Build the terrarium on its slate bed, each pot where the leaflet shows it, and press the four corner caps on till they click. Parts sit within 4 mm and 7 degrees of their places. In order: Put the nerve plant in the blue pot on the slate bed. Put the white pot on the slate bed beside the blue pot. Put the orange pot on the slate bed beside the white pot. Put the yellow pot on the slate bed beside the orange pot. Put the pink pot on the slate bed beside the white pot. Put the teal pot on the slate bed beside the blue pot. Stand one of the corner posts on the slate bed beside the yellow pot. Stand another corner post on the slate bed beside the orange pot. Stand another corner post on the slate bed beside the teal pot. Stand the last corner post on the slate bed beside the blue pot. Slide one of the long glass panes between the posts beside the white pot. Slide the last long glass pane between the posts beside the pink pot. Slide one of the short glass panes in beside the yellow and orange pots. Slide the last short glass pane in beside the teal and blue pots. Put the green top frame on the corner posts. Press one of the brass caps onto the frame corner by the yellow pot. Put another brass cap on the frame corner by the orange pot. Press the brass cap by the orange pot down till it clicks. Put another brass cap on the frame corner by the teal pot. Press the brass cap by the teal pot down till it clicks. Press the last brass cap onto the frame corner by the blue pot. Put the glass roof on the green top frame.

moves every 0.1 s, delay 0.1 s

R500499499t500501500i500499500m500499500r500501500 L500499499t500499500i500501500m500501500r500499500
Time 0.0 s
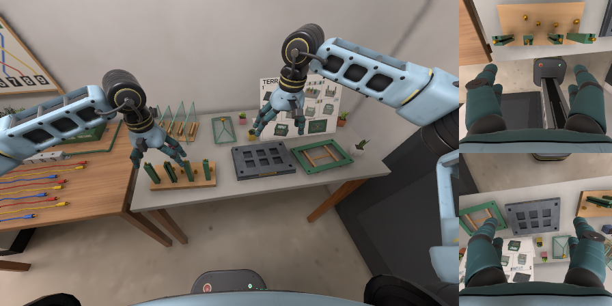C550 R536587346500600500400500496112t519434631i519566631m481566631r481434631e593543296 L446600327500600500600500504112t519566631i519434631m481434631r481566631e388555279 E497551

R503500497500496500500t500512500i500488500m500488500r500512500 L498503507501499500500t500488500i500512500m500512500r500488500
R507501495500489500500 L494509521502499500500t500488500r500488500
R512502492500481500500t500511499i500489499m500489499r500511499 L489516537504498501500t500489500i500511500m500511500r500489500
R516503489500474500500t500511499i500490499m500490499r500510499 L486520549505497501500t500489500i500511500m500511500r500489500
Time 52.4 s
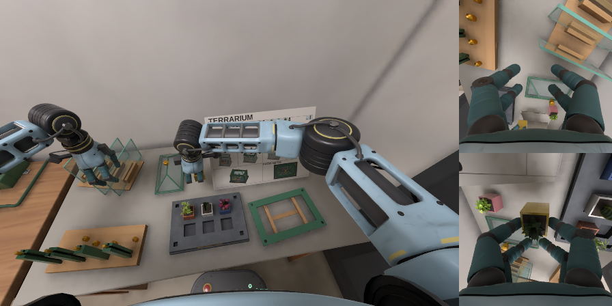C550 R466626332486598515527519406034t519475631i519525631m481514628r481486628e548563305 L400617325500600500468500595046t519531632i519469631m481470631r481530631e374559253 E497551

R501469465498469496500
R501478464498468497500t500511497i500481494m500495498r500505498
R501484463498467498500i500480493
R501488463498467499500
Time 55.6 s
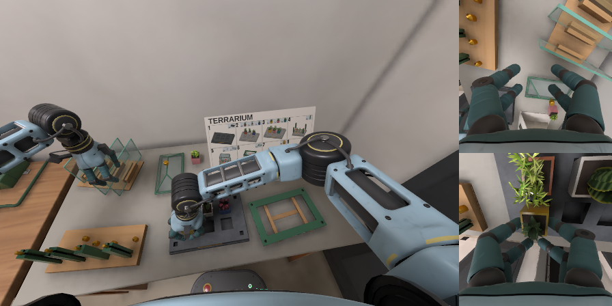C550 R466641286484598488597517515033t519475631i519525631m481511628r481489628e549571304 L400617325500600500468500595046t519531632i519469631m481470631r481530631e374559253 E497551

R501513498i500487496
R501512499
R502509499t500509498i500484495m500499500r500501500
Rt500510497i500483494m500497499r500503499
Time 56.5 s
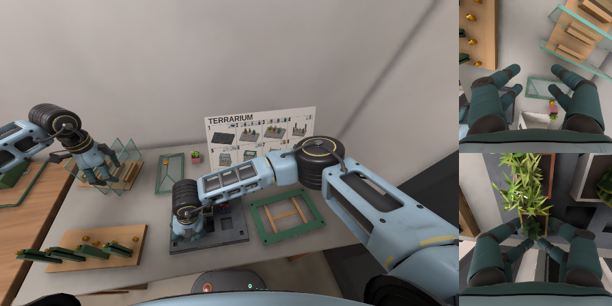C550 R466646286486598488598516515033t519475631i519524631m481510627r481490627e547573303 L400617325500600500468500595046t519531632i519469631m481470631r481530631e374559253 E497551

Rt500500501i500500499 L524502518501483498500e508504522
Rt500498500i500502500m500502500r500498500 L537503529502474497500t500502500i500497500e514508534
Rt500496500i500504500m500505501r500495501 L544504536502469496500e518510538
Rt500494499i500506500m500513502r500487502 L548504539503467495500
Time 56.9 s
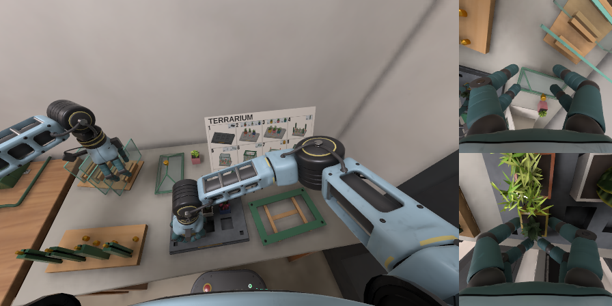C550 R466647286486598488598516515037t519473631i519526631m481511627r481489627e547573303 L408618332502600501449500586051t519534631i519466631m481466631r481533631e377560259 E497551

R501498499t500494500m500515503r500485503 L550505539503466495500
R501487499t500499500i500502500m500513503r500487503 L550505539502466494500
R501474499m500509502r500491502 L550505539501466494500
R501463499t500502500 L549504539501466493500
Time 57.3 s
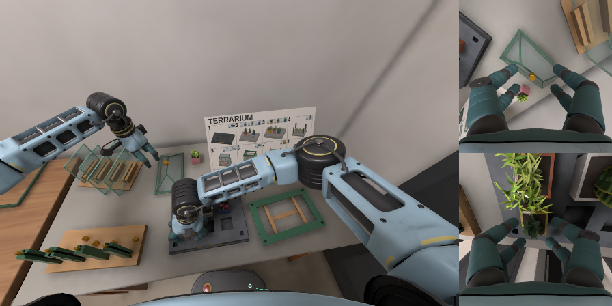C550 R466644286486598488598516515047t519468631i519531631m481526630r481474630e547573303 L425620346507600505419503559052t519534631i519466631m481466631r481534631e385564273 E497551

R504458500500501499500m500503501r500497501 L550505539501466493500
R515455505499506498500 L550505539501466493500
R528456512499512497500 L550507539501466493500
R542465519499519496500m500501500r500499500 L549511539500466493500
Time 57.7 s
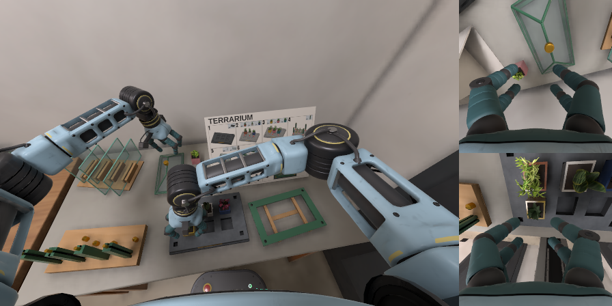C550 R467632286486598489598515513045t519469631i519530631m481530631r481470631e549566305 L440622359512599508404510527052t519534631i519466631m481466631r481534631e398567286 E497551

R551475524499523495500 L547516537500468493500
R557486527498525495500 L535522527500476494500
R559492527498526495500 L521524515501486496500
R559495527499527494500 L508518506501493498500
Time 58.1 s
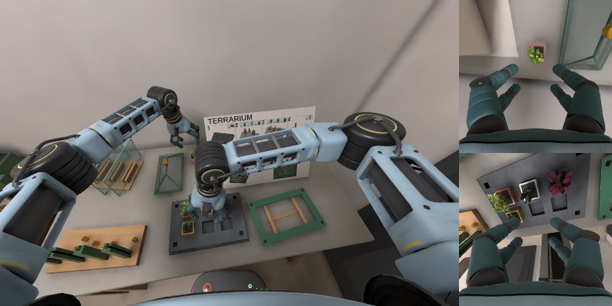C550 R485621295488599491598511484045t519469631i519530631m481531631r481470631e565560306 L457629372517598512403518487052t519534631i519466631m481466631r481534631e415569295 E497551

R558496527500527494500 L502510501
R558497527500527494500
R559497528499527495500 L500501499
R560497528499527495500
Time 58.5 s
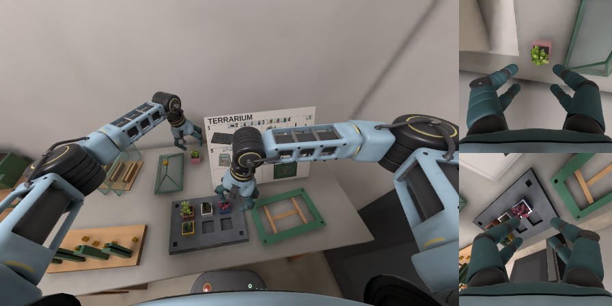C550 R505620305491599494588505454045t519469631i519530631m481531631r481469631e584558301 L458632373517598513403519483052t519534631i519466631m481466631r481534631e418571296 E497551

R560497528500527495500 L501500499
R559497528501527495500e536492475 L500500498
R559496528501527495500e533493474
R559496527501527496500e529494474
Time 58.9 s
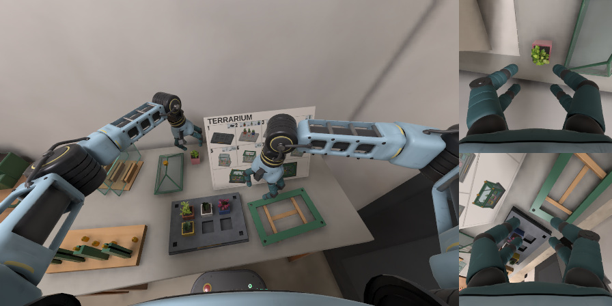C550 R523619314494600496572502431045t519469631i519530631m481531631r481469631e599556292 L458633374517598513403519484052t519534631i519466631m481466631r481534631e418572296 E497551

R559496527501528496500e527495474
R559497528502528496500e521496477
R557497527502526496500 L500499499
R548497522501522497500
